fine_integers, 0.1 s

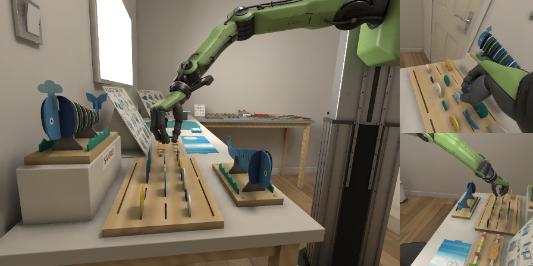R 363 -665 127, 17 14 -98, 84 -53 7, 14, tips 15 32 124, 24 61 125, 6 61 125, -10 40 66. Base. Camera 904 -457 250, -96 -22 -18, -23 97 3
36336,-66471,12660,-26945,-15001,-3333,1401,1470,3188,12414,2391,6087,12500,590,6090,12513,-979,4031,6617,0,0,0

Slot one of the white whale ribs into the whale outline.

32469,-71431,12107,-28654,-11598,-3578,1378,1485,3180,12412,2394,6091,12499,592,6090,12513,-977,4030,6626,-4,0,1
